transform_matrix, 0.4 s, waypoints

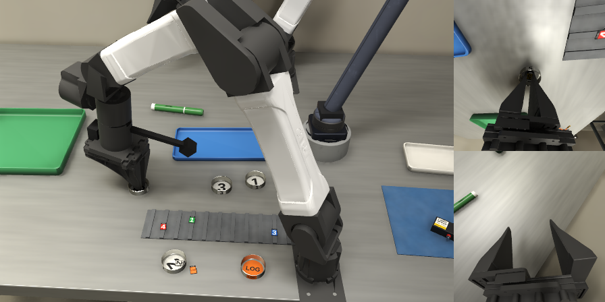R 366 -302 120, 60 20 -77, 66 -67 34, 75. L 368 122 13, 11 -4 -99, 35 94 0, 10. Camera 205 731 617, 0 -76 -65, -100 0 0
right matrix: 0.450 0.657 0.605 0.366 0.714 -0.672 0.199 -0.302 0.537 0.342 -0.771 0.120; gripper: 0.075
left matrix: -0.932 0.345 0.107 0.368 0.343 0.939 -0.040 0.122 -0.115 -0.001 -0.993 0.013; gripper: 0.010

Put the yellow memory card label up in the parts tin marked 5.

left matrix: -0.932 0.345 0.106 0.367 0.343 0.939 -0.040 0.123 -0.113 0.000 -0.994 0.014; gripper: 0.025
